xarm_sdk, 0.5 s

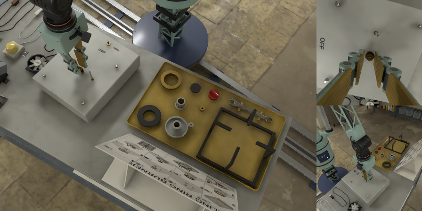R 736 118 906, 0 0 -100, 99 17 0, 24. Camera 1026 701 1833, -34 -26 -90, -64 77 2
arm.set_servo_cartesian([735.9, 118.2, 905.9, -179.8, 0.1, 99.7])
arm.set_gripper_position(114)

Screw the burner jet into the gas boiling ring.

arm.set_servo_cartesian([737.4, 118.2, 905.9, -179.8, 0.1, 99.0])
arm.set_gripper_position(42)
